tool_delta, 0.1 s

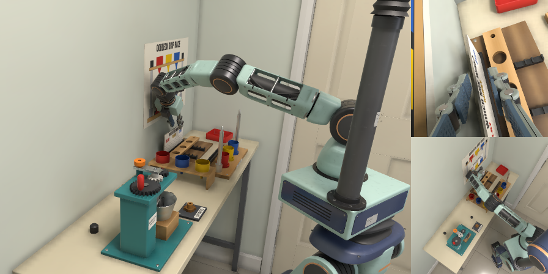R -92 495 1502, 16 74 65, 94 8 -33, 28. Camera 621, 2 34 94, 100 -7 0

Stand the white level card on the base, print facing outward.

R498501522501500499500
